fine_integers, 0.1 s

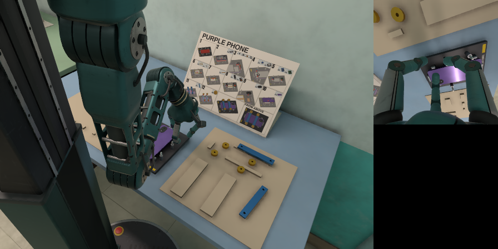R 199 259 72, -1 1 -100, -98 -20 1, 38, tips 0 -28 152, 23 13 151, -24 14 152. Base. Camera 212 -382 719, 0 73 -68, 100 5 6
19916,25895,7221,24368,-19817,-182,3842,0,-2807,15185,2335,1348,15142,-2381,1375,15154,0,0,0

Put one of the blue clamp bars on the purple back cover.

25502,25384,7114,21403,-23047,7,4310,0,-2985,15260,2612,1493,15215,-2573,1528,15235,-7,-1,3
